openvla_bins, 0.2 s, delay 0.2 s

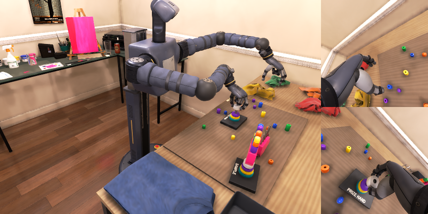R 439 -5 1123, 3 87 49, 81 27 -52, 33, tips 15 21 124, 24 68 125, 6 69 125, -11 42 56, -22 42 51. L 671 -162 1185, -1 86 51, -89 -25 39, 76, tips 15 -1 124, 24 -92 125, 6 -92 125, -10 -40 66, -22 -39 60. Base. Camera 1458, 1 -86 -51

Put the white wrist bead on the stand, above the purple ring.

128 135 132 128 128 128 48 128 128 128 128 128 128 128 128 128 128 128 128 128 128 128 128 128 128 128 128 128 202 128 128 128 128 128 128 128 128 128 128 128 128 128 128 128 128 128 128
